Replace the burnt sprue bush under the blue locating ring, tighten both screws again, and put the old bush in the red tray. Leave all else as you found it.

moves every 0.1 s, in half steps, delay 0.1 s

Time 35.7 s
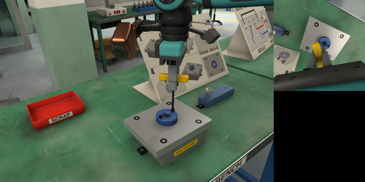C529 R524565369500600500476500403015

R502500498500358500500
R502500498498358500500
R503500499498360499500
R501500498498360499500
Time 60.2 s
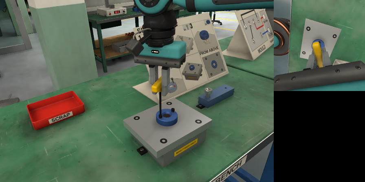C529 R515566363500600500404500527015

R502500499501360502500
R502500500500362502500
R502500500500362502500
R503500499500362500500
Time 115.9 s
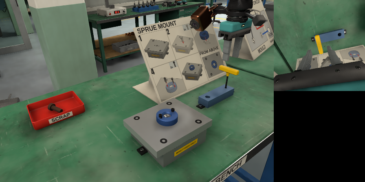C529 R584569424500600500417500445046

R499552497
R501564498
R501566498
R501560498
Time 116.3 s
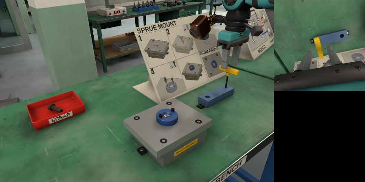C529 R584578424500600500417500445046

R499548497
R501534496
R501522496
hold
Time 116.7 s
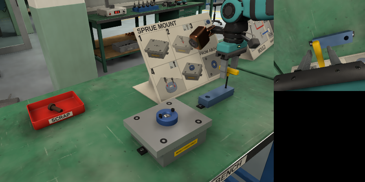C529 R584587424500600500417500445046

R501502498
hold
R501498498500500500460
R499498497500500500460
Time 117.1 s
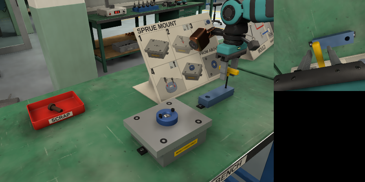C529 R584588424500600500417500445040

R499498497500500500460
hold
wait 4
R499478497
R499454497500498500500
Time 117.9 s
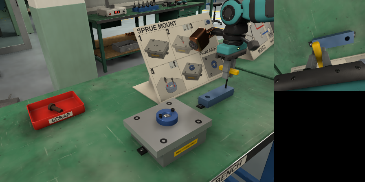C529 R584588424500600500417500445015

R499426497500490500500
R501406496502480501500
R497386493502462501500
R491376486500442500500
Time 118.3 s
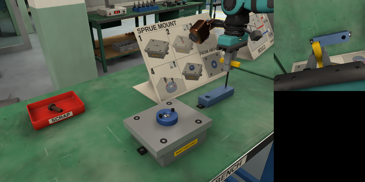C529 R584576424500600500421500439015

R461398462500420500500
R434434436499402499500
R410468413500390500500
R400484405500382500500
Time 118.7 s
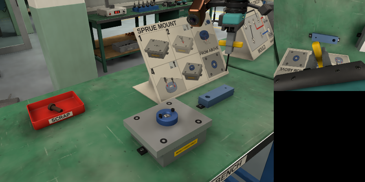C529 R576560418500600500458500409015

R398494403498378501500
R400498404498376500500
R400500406498374500500
R400498404498374502500
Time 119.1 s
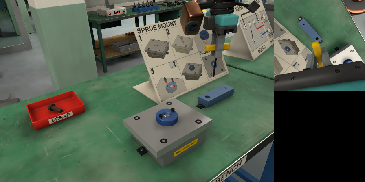C529 R559559402500600501528501404015

R398498403497376501500
R398498403497380501500
R398500404500388500500
R401500407500398500500
